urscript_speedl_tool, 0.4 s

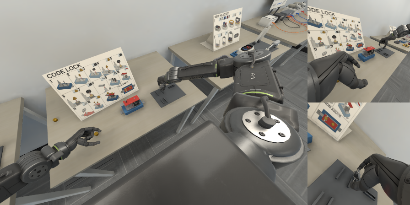R 53 562 514, 0 100 -1, -52 0 85, 24, tips 13 14 104, 13 63 105, 5 38 53, -8 35 47, -18 35 43. L -254 495 150, 75 64 15, 19 0 -98, 25, tips 13 -14 104, 13 -66 106, 5 -36 62, -9 -34 56, -18 -33 50. Base. Camera 618, 0 83 56, 100 0 0

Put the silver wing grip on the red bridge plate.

speedl(in_tool([0.235, -0.011, -0.074, 0.00, 0.00, 0.00]), a=5) # right
rq_move(229) # right
set_thumb([0.000, 0.000, 0.000]) # right
set_index([0.000, 0.000, 0.000]) # right
set_middle([0.000, 0.000, 0.000]) # right
set_ring([0.000, 0.000, 0.000]) # right
set_little([0.000, 0.000, 0.000]) # right
speedl(in_tool([-0.001, 0.000, -0.001, 0.00, 0.00, 0.00]), a=5) # left
rq_move(176) # left
set_thumb([0.000, 0.000, 0.000]) # left
set_index([0.000, 0.000, 0.000]) # left
set_middle([0.000, 0.000, 0.000]) # left
set_ring([0.000, 0.000, 0.000]) # left
set_little([0.000, 0.000, 0.000]) # left
set_base([0.000, 0.000, 0.000])
